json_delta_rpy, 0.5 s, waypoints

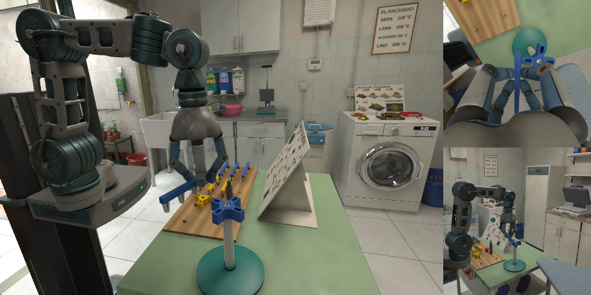R 494 -100 260, 0 1 -100, 43 -90 -1, 16, tips 0 -17 157, 19 0 157, 0 18 157, -18 0 156. Base. Camera 676 -520 471, -28 91 -30, 96 28 -5

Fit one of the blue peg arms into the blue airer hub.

{"arm": {"position": {"x": 17.5, "y": -61.6, "z": -10.7}, "rotation": {"roll": -0.6, "pitch": 0.0, "yaw": -3.3}, "grip": 0.01, "thumb": {"thumb_x": 0.0, "thumb_y": 13.0, "thumb_z": -6.0}, "index": {"index_x": -19.8, "index_y": 0.0, "index_z": -10.8}, "middle": {"middle_x": 2.0, "middle_y": -20.0, "middle_z": -11.0}, "ring": {"ring_x": 18.6, "ring_y": 0.0, "ring_z": -10.3}}}
